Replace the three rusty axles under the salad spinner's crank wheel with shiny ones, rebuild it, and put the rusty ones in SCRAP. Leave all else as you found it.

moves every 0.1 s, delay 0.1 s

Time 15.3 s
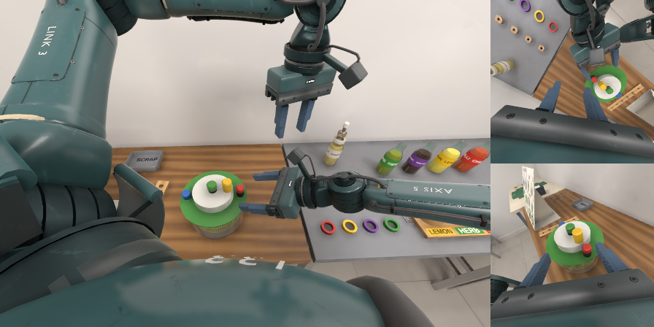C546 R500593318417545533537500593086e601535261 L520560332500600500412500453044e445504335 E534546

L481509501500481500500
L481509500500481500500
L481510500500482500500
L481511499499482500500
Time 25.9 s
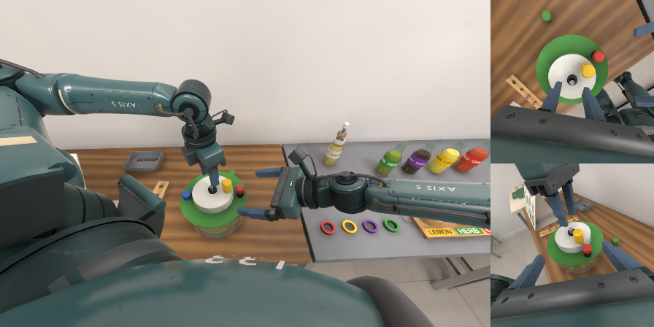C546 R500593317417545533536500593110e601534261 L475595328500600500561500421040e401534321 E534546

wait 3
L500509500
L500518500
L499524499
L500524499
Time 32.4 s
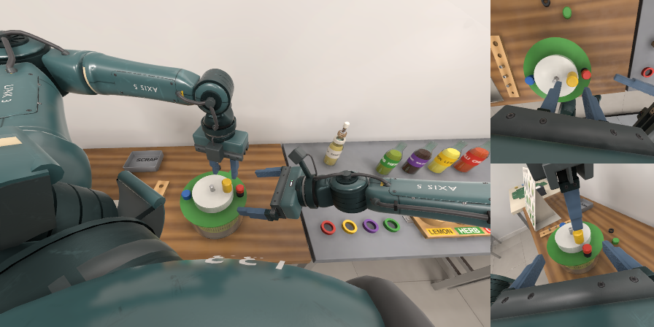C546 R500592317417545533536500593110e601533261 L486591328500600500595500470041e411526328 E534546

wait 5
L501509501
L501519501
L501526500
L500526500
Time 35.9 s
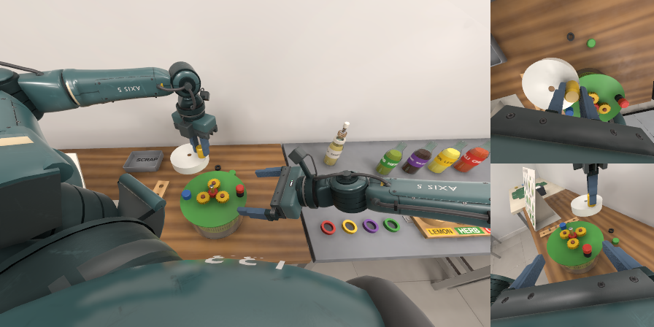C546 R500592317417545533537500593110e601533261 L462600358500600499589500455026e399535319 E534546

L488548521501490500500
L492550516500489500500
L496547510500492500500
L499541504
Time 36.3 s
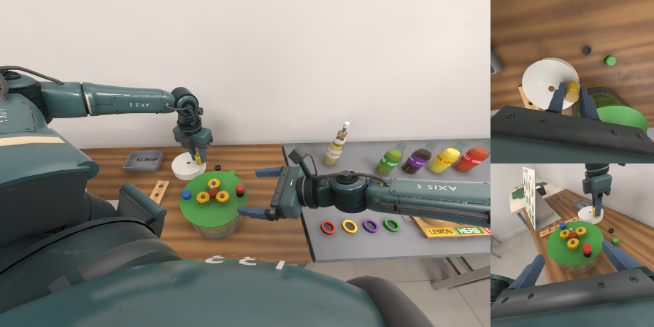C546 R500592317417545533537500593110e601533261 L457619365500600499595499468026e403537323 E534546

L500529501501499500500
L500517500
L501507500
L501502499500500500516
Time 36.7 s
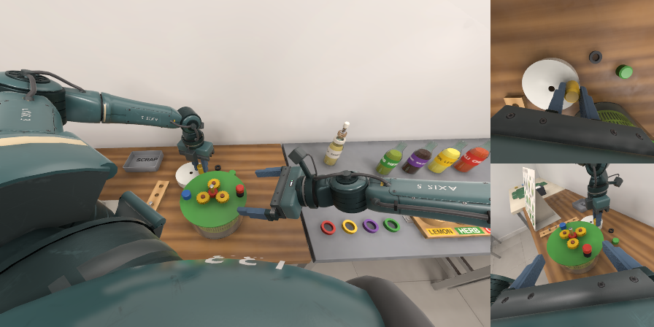C546 R500592317417545533537500593110e601533261 L457630366500600500595500470026e406539325 E534546

hold
hold
hold
L500499500
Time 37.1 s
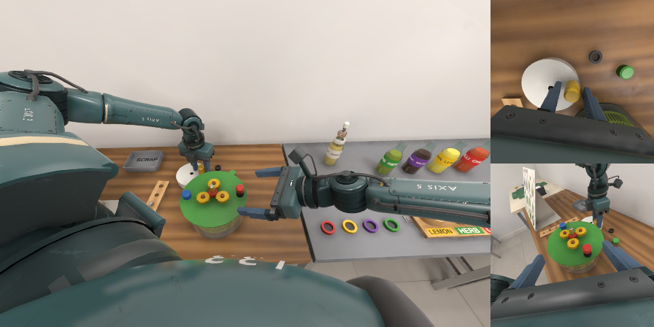C546 R500592317417545533536500593110e601533261 L457630366500600500595500470042e406539325 E534546

L500490500
L501478500500500500483
L504465499500503500500
L509459496500507500500
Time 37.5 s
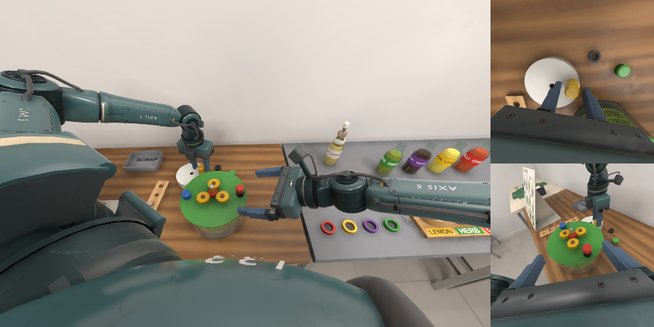C546 R500592317417545533536500593110e601533261 L457624366500600500595500469032e403538323 E534546

L515460486500509500500
L518465474500509501500
L516473462500507501500
L512479455499505500500
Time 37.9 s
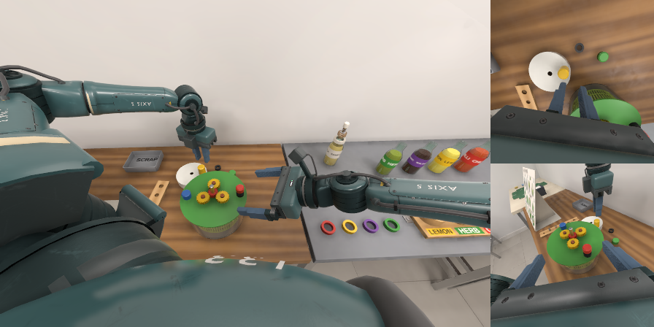C546 R500592317417545533536500593110e601533261 L463609359500600501591500458025e400536320 E534546

R500500500 L508484451
L506486450
L505489450
L504492452500501500500
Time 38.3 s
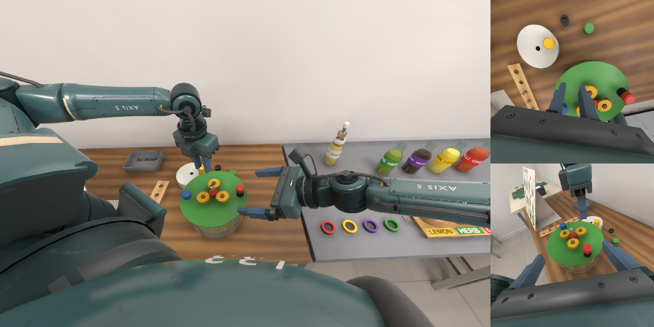C546 R500592317417545533536500593110e601533261 L467602338500600500589500455025e396538315 E534546

L503496461
L502499472499501500500
L501501486
L501501495
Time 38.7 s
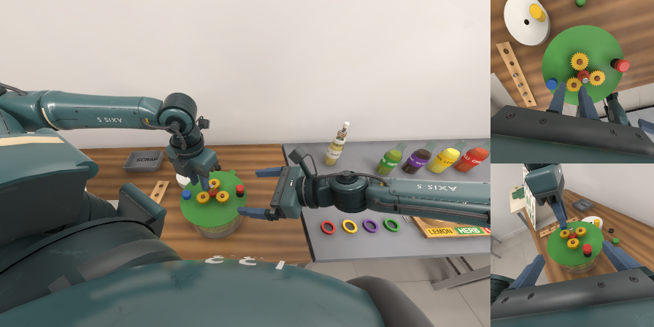C546 R500592317417545533536500593110e601533261 L468600324500600501589500454025e394538314 E534546

hold
L500500500
hold
hold
hold
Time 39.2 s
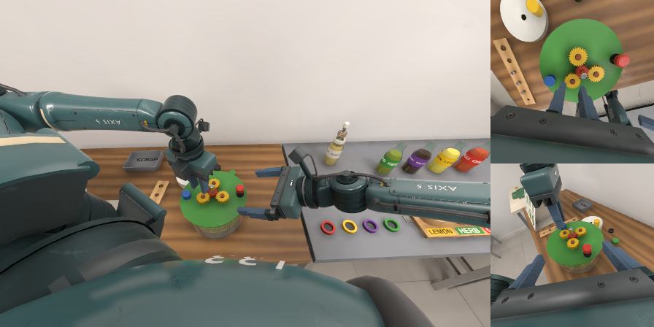C546 R500592317417545533536500593110e601533261 L469600323500600500589500454025e394538314 E534546

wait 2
R493505503
R484510506 L500501500
R474516510 L500507500
R469519513 L500513500
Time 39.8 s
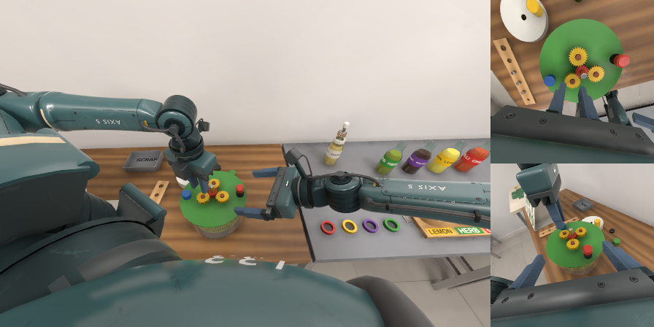C546 R496595319417545532536500593110e596537265 L469600323500600500589500454025e395538314 E534546

R466521514 L501517499
R466521513 L501518499
R469521512 L501515499
R473519510 L500511500500500500475
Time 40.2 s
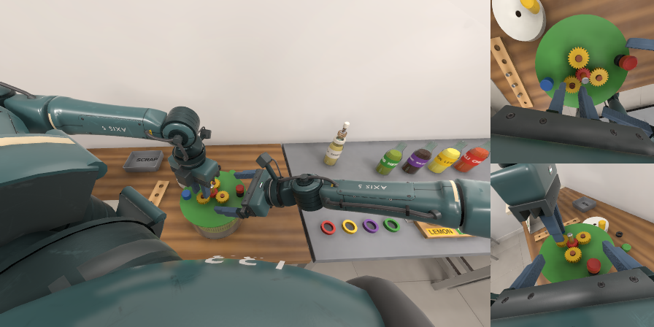C546 R482603324417545532536501593110e583546272 L469607323500600500589500454025e396539315 E534546

R483515507501500500500 L500506500
R492512503
R499508501
R500505500
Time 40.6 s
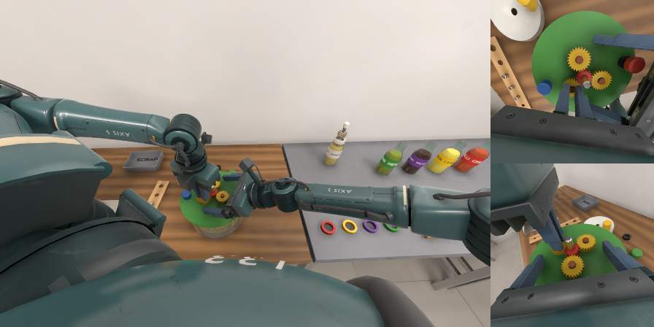C546 R476610327417544533536500593110e578551273 L469609323500600500589500454010e396539315 E534546

R500506500
R500509500500500499500 L500500500
R501513500 L500498500
R502515500 L500495500
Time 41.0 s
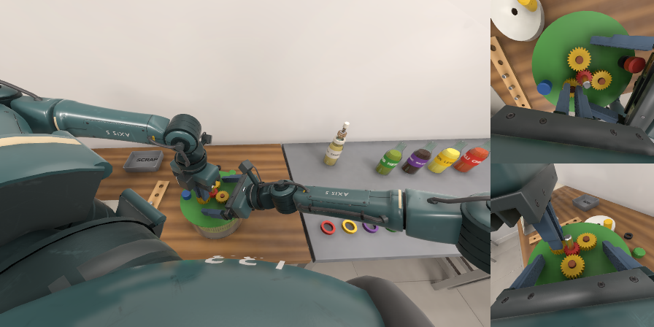C546 R475610327416543532536501593110e578553273 L469610323500600500589500454010e396539316 E534546

R502516499 L500491500
L500488500
L500487500
L500487501
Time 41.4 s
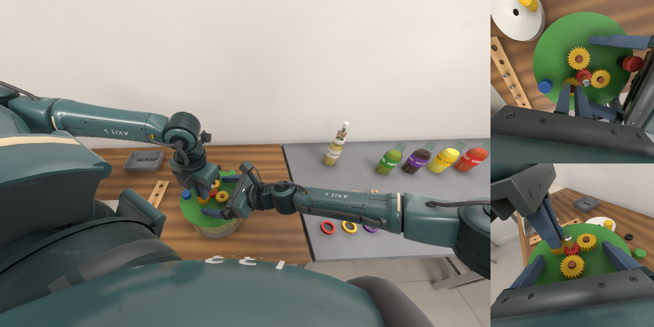C546 R475610327415542533536501593110e578555273 L469607323500600500589500454010e395539315 E534546

L500489502
L500489502
R503516500 L500488501
L499489501
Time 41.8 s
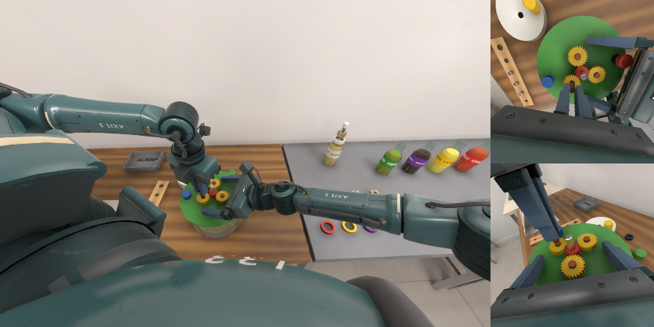C546 R475610327415541533536501593110e578555273 L469602323500600500589500454010e395538315 E534546

L499493501
hold
hold
L500501502
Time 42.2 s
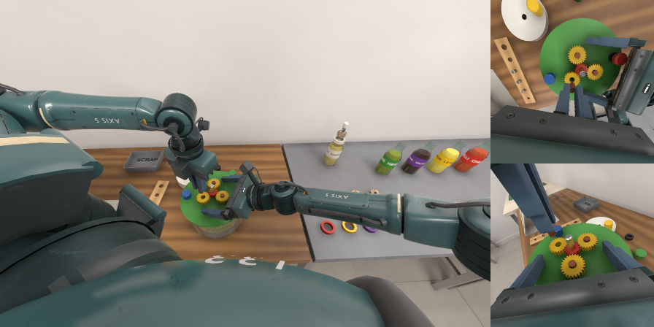C546 R475610327415541533536501593110e579555273 L469599323500600500589500454010e394538314 E534546

hold
hold
L500501503
L500502504
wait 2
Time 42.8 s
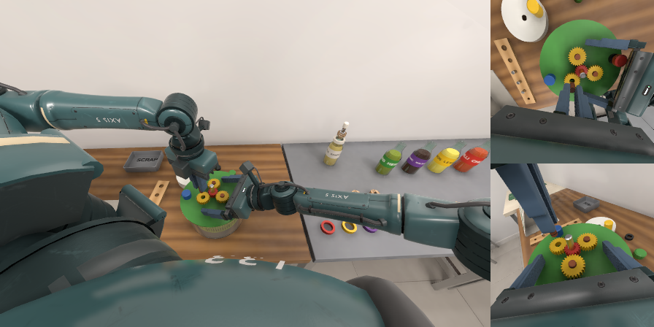C546 R475610327415541533536501593110e579555273 L469599324500600500589500454010e395538315 E534546

hold
R503511500 L492500510500501500500
R503505500 L483501520500503500500
R502500501 L473505531500506500500
R500496501 L467508537500507500500e486507478
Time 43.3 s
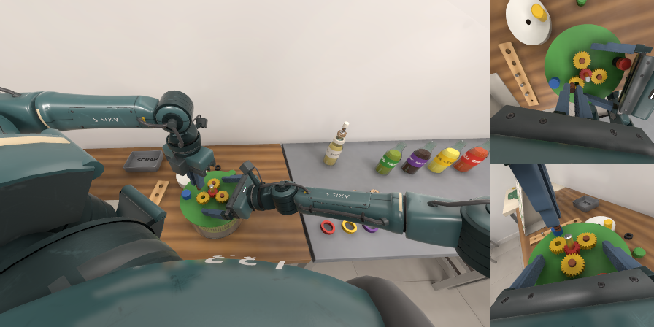C546 R476610327416543532536501593110e579552273 L464599329500600500587500451010e391539309 E534546

R500495500 L464509540500509500500e488507480
L464510540501510500500e493507486
L464511541501511501500
L463512541501511501500
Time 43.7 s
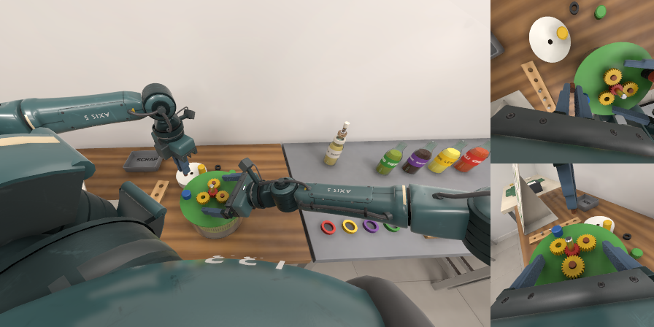C546 R476609327417545533536500593110e578550273 L449603345501600500580499441010e387542303 E534546

L463511540501510501500
L463511540501510500500
L462510539501510500500
L461510538501509500500
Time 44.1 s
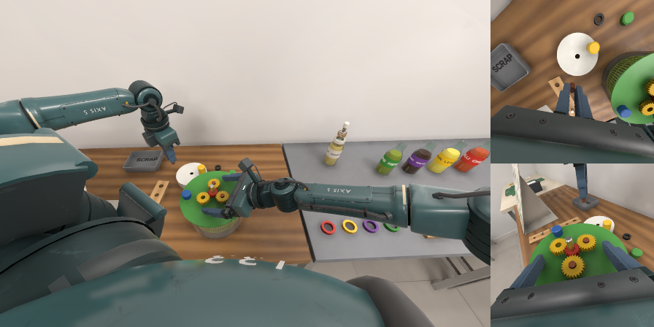C546 R476609327417545533536500593110e578550273 L434608361501600500571499429010e388541304 E534546

L457510531501507501500
L454511523500506501500
L451514517500505501500
L451517515501504500500e502503500
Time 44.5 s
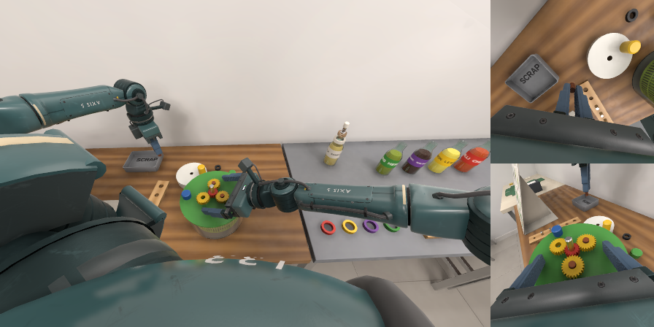C546 R476609327417545533536500593110e578550273 L415613373500600500564499423010e389540305 E534546

L450519516501503500500e504502506
L452520517501504500500e508500513
L455524517500506501500
L460526516500507501500
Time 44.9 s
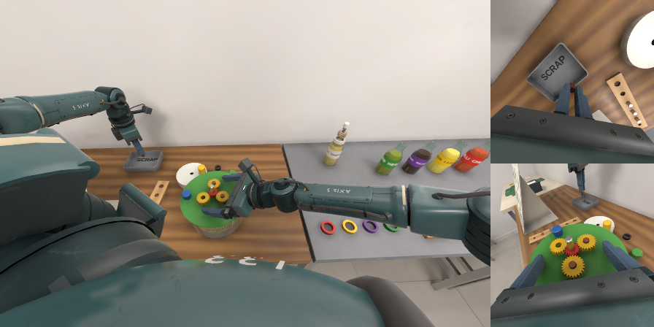C546 R476609327417545533536500593110e578550273 L395621379501600500559499419010e392540310 E534546

L475528511501505501500
L489529505501503501500
L498524501e511508510
L500517500e507509506
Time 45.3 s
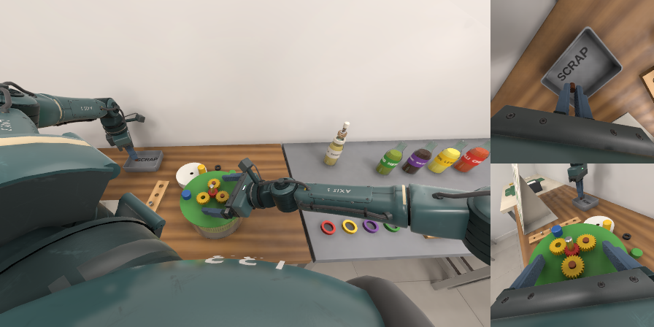C546 R476609327417545533536500593110e578550273 L386632383500600500554500416010e399542318 E534546

hold
L500504499500500500511
hold
hold
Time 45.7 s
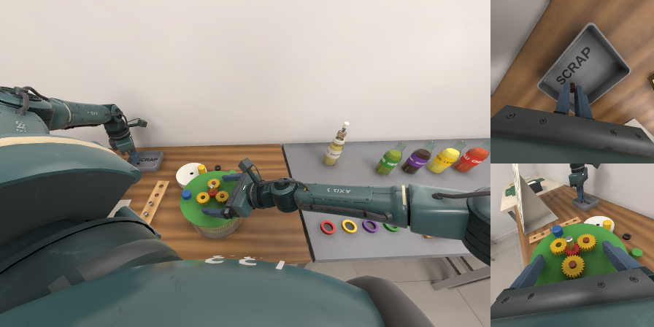C546 R476609327417545533536500593110e578550273 L385635383500600501554501416015e399543319 E534546

hold
L501497500500500500503
R500500500 L500487500
L502477498
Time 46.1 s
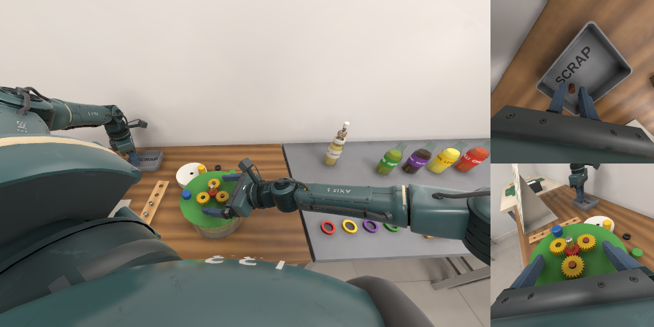C546 R476609327417545533536500593110e578550273 L386635383500600500554500416024e399542318 E534546

L513472485500501500500
L526473472500503500500
L533477464500504500500
L535481461500504500500
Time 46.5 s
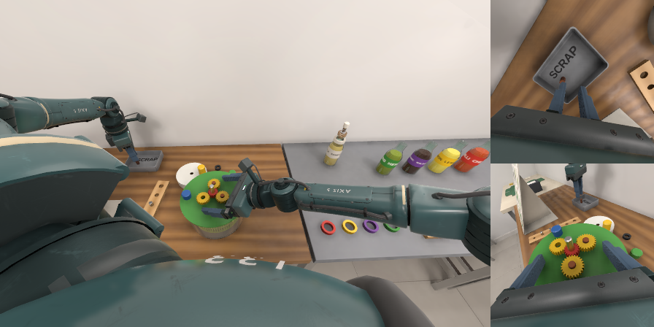C546 R476609327417545533536500593110e578550273 L393624375500600501551501414024e388540304 E534546

L535487458499503499500
L534491456499502499500
L531497453499499499500e489499470
L528503451499497500500e490500470
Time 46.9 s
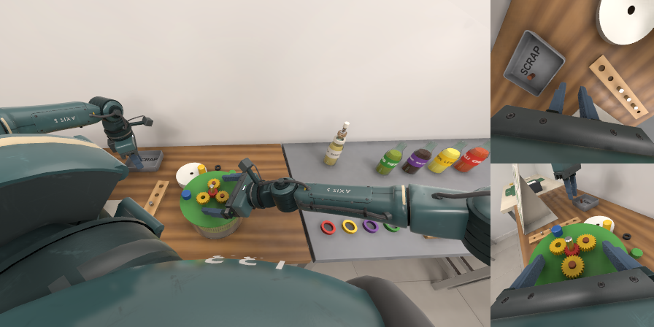C546 R476609327417545532536500593110e578550273 L407618358500600501548501412024e382539290 E534546

L525508450499496500500e492499472
L522511451499496499500
L517512461499497499500
L511512473
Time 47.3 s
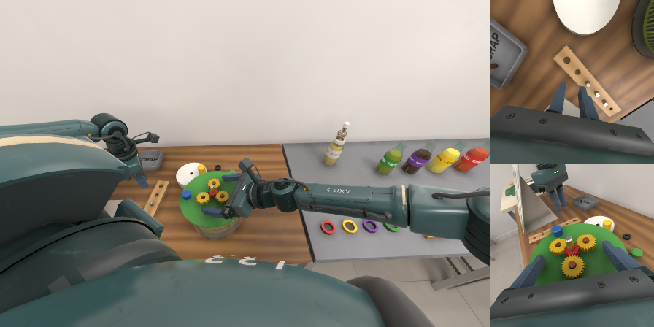C546 R476609327417545533536500593110e578550273 L417622338500600500553500415024e379537280 E534546

L505508486500499500500
hold
hold
hold
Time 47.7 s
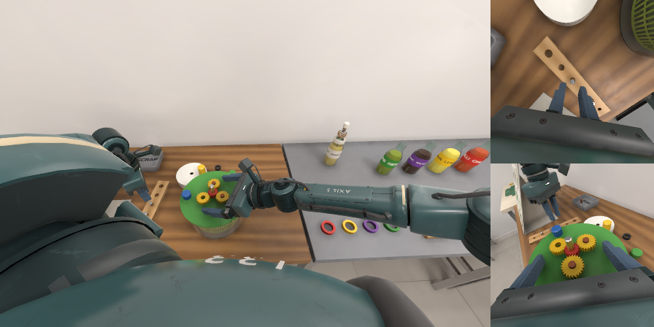C546 R476609327417545533536500593110e578550273 L419624333500600501554501416024e379537279 E534546

hold
hold
L500499499
hold
hold
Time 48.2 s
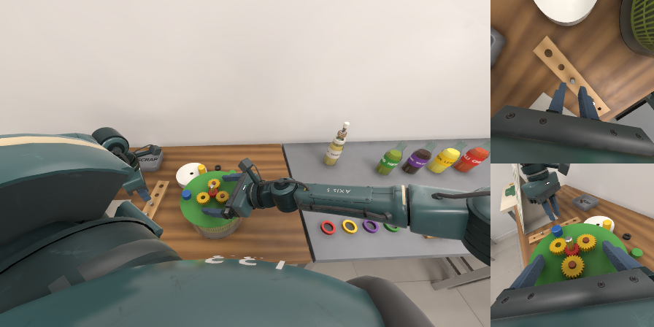C546 R476609327417545533536500593110e578550273 L419624333500600500554500416024e379537278 E534546

hold
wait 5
L500508500
L500515500
L499519499
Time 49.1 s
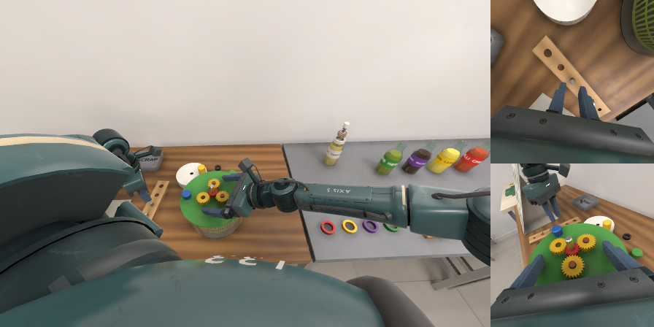C546 R476609327417545533536500593110e578550273 L419627333500600500554500416024e379537280 E534546

L499519499e501504509
L500516500e501504507
L501512501e501503507
L500507500
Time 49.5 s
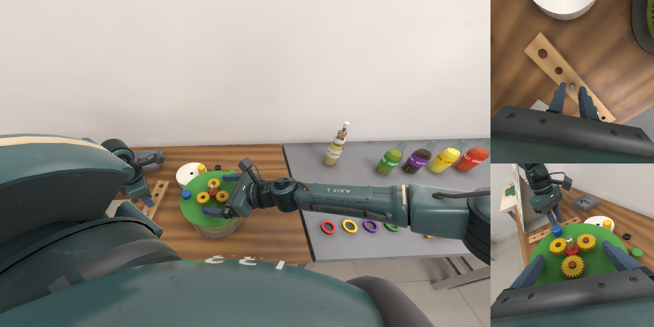C546 R476608327417545533536500593110e578550273 L419633333500600500554500416024e380538283 E534546

hold
hold
L500500500500500500476
hold
hold
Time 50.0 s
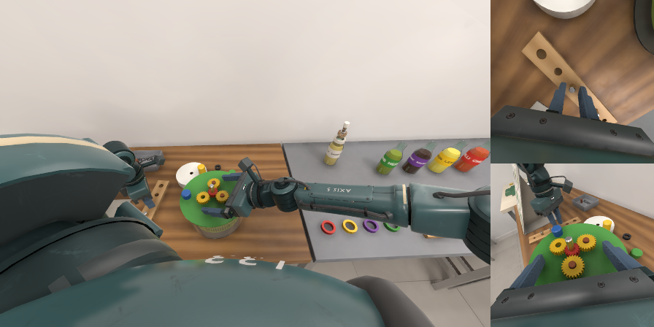C546 R476608327417545533536500593110e578550273 L419634333500600500554500416018e380538284 E534546

hold
hold
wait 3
L500498500
L500492500
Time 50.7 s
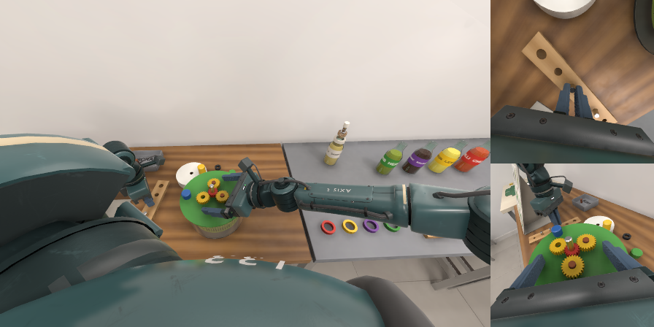C546 R476608327417545533536500593110e578550273 L419634333500600500554500416010e380538284 E534546

L501484500
L505474502500497500500
L512467506499493500500
L522467516499490500500e502504511
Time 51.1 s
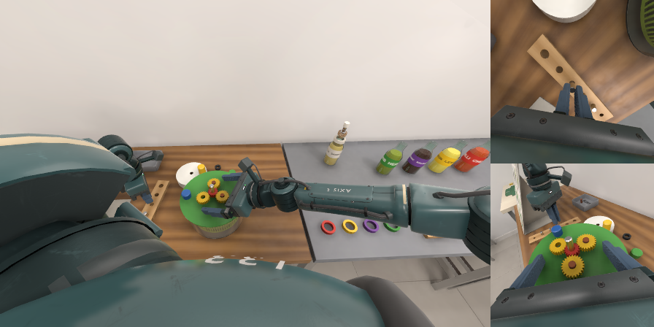C546 R476608327417545533536500593110e578550273 L420626333500600500556500417010e379537281 E534546

L532471524500488500500e507508526
L537477529500487500500
L539480530500487499500
L542482525500488499500
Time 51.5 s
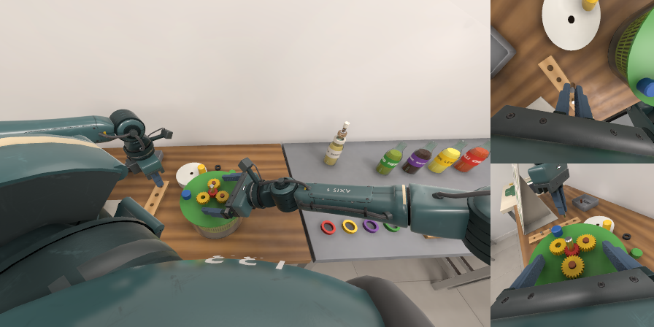C546 R476609327417545533536500593110e578550273 L433615343500600500570500429010e384539295 E534546

L544481516500490500500
L544480500500491500500
L542479484500492500500
L536480470500492499500
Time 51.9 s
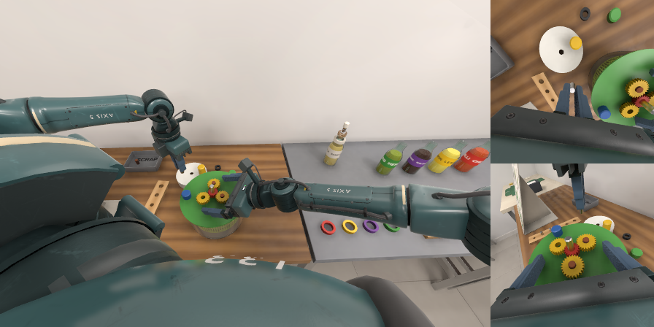C546 R476609327417545533536500593110e578550273 L451607348500600500580500439010e390539308 E534546

L531482462500493499500
L527485458499493500500
L524488458499493500500
L518493465499493500500
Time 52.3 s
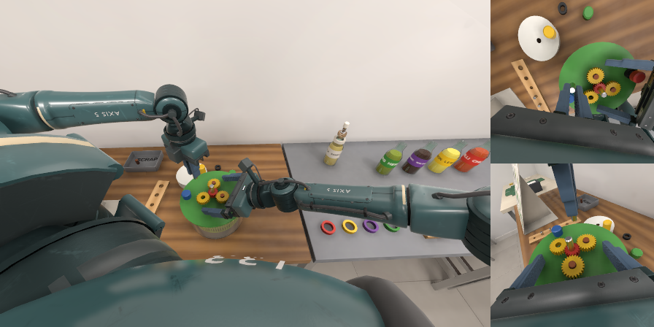C546 R476609327417545533536500593110e578550273 L464599332500600500585500448010e393538312 E534546

L511497475500494500500
L505500487
hold
L500500500499499500500
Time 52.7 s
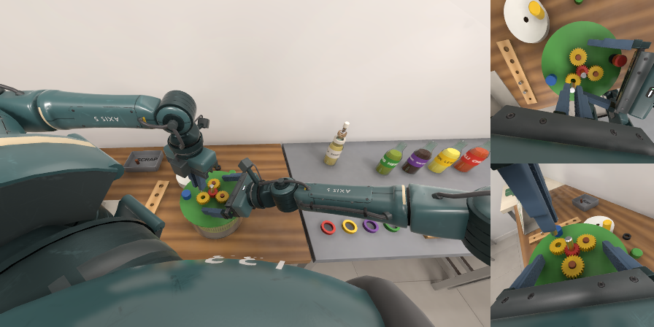C546 R476609327417545533536500593110e578550273 L469598323500600501589501454010e394538314 E534546

L500500500
hold
hold
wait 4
L500508500
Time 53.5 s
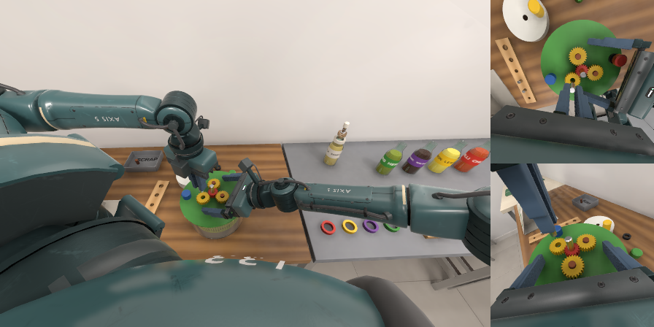C546 R476609327417545533536500593110e578550273 L469598323500600500589500454010e395538314 E534546

R500501500 L500517499
L500518498
L500514499
L500511500
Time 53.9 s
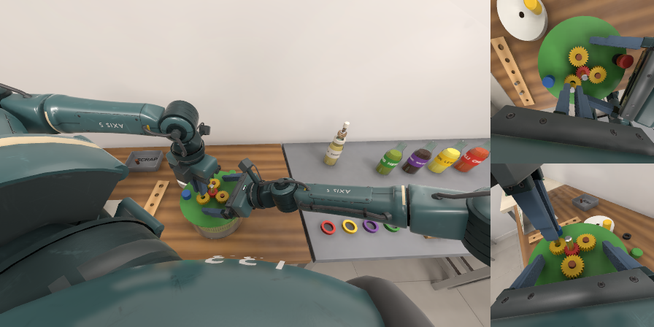C546 R476609327417545533536500593110e578550273 L469604323500600500589500454010e395539314 E534546

L500511501
R500501500 L500511501
R500503500 L500510501
R500504500 L500510500
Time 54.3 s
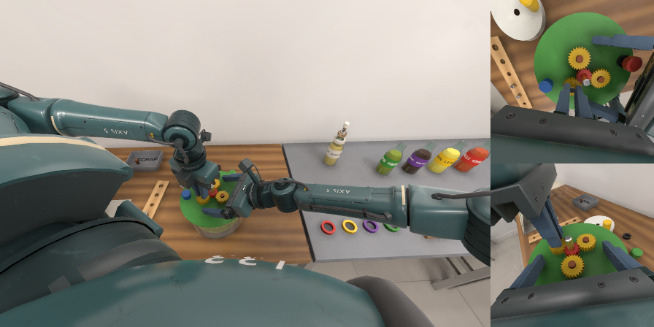C546 R476609327417545533536500593110e578551273 L469608323500600500589500454010e396539315 E534546

R500504500 L500512500
hold
R500503501
R500503502
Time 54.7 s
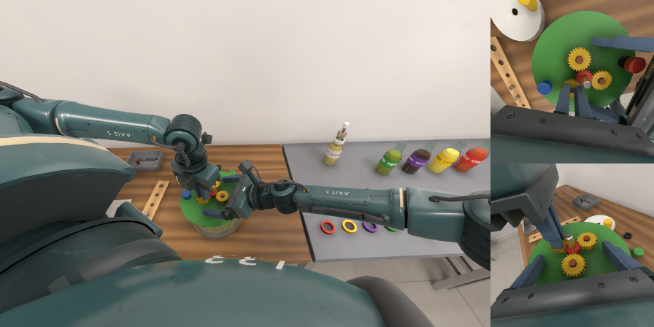C546 R476610327417544532536500593110e578552274 L469610324499600501589501454010e396540316 E534546

hold
hold
L500506500
L500502500
L500500500
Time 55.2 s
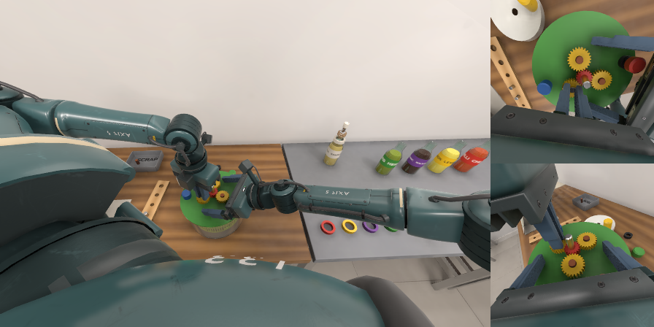C546 R476610327416544532536501593110e578552273 L469609323499600500589501454010e396540316 E534546

L500498500
L500498500500500499500
hold
hold
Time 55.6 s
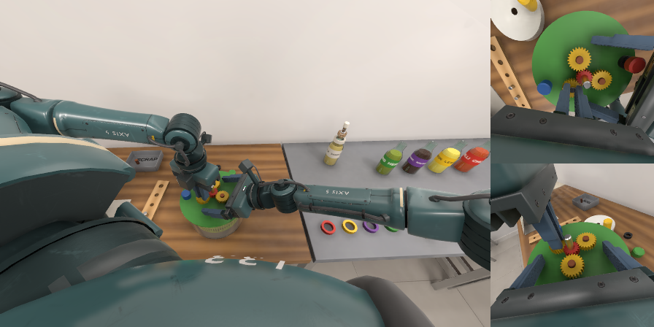C546 R476610327416544532536501593110e578551273 L469609323500600500589500454010e396539315 E534546

R501499500 L500499501500500500514
R501496500
R500496500 L500500500
L500499500
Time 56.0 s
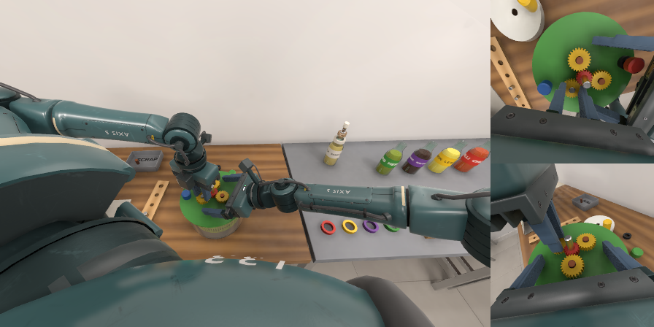C546 R476609327417545532536500593110e578550273 L469609323500600500589500454024e396539315 E534546

L500489500
L500478503500501500500
L501471516500503500500
L504470532500505500500
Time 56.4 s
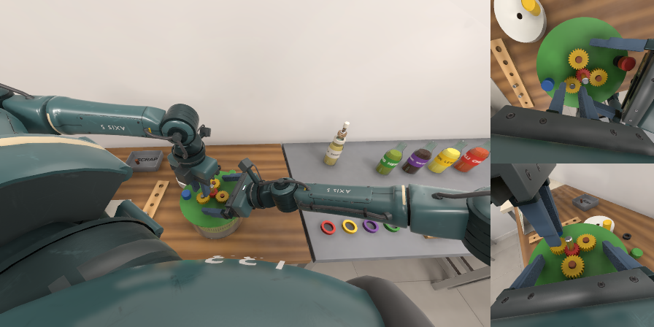C546 R476609327417545533536500593110e578550273 L469601326500600500588500453024e395539314 E534546

L508475544500505500500
Re501500500 L511483543500504500500e517493519
L513494518500499500500
L513504491500495500500
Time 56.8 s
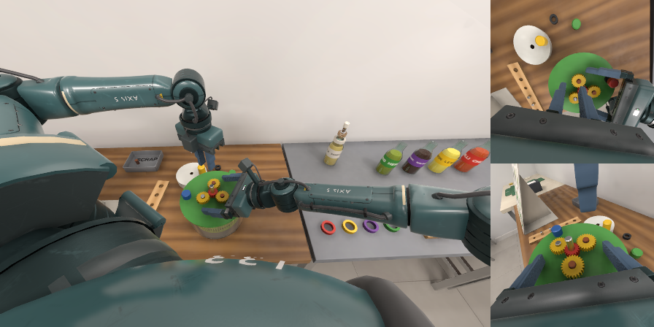C546 R476609327417545533536500593110e578550273 L473594340501600500586500449024e400536320 E534546

R500499500 L507515482500494500500
L501519490
L498514497
L499506499
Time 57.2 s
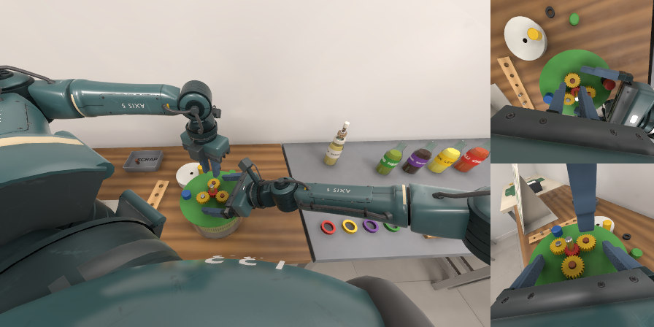C546 R476608327417545533536500593110e578550273 L474600336500600500589500454024e401537321 E534546

hold
hold
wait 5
L501507500
L501514500
